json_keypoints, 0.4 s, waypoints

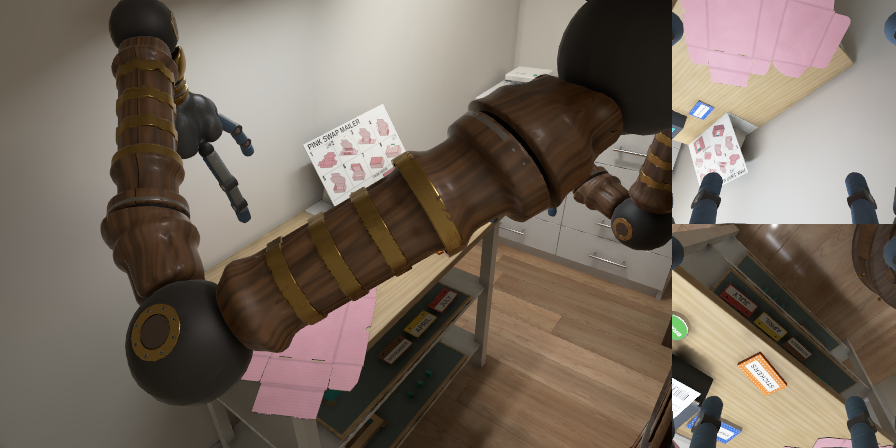R 460 -453 963, 0 0 -100, 0 100 0, 195, tips 0 -110 179, 109 0 179, 0 109 179, -109 0 179. L 692 330 1311, 26 -20 -95, 3 98 -20, 195, tips 0 110 179, 110 0 179, 0 -110 179, -110 0 179. Base. Camera -8 702 1683, 60 -59 -54, -74 -67 -10
{"right": {"points": [460.5, -453.5, 1082.6, 460.3, -561.2, 962.6, 460.2, -345.8, 962.6], "thumb": [0.0, -109.6, 178.9], "index": [109.4, 0.0, 179.0], "middle": [0.0, 109.4, 179.0], "ring": [-109.4, 0.0, 179.0]}, "left": {"points": [661.3, 353.7, 1424.2, 694.9, 435.6, 1289.4, 689.0, 224.5, 1331.8], "thumb": [0.0, 109.7, 178.8], "index": [109.8, 0.0, 178.8], "middle": [0.0, -109.8, 178.8], "ring": [-109.8, 0.0, 178.8]}, "base": [0.0, 0.0, 0.000]}

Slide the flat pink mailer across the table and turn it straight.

{"right": {"points": [577.2, -394.3, 1127.1, 602.5, -491.9, 1001.3, 588.9, -277.4, 1016.6]}, "left": {"points": [657.8, 359.7, 1424.2, 688.6, 441.4, 1288.7, 683.5, 230.4, 1331.4]}}
